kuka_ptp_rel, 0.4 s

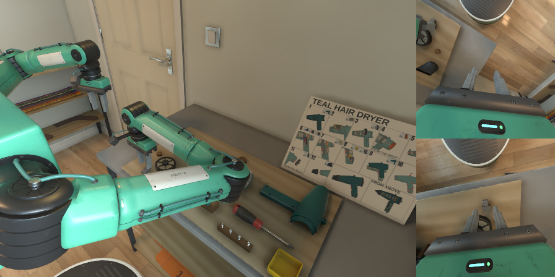R joints 72 19 -82 115 75 -100 94, 436 7 57, -1 -1 -100, 0 100 -1, 34. L joints 88 58 -73 128 100 -103 91, 435 247 209, -1 -1 -100, -35 94 0, 40. Torso joints 572. Base. Camera 67 -594 651, 63 51 -58, 64 -77 2

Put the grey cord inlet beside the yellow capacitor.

R: PTP_REL {A1 -0.05, A2 -0.58, A3 -0.12, A4 -0.39, A5 -0.14, A6 0.00, A7 0.19}
L: PTP_REL {A1 -0.02, A2 0.05, A3 0.01, A4 -0.01, A5 -0.01, A6 0.02, A7 -0.06}
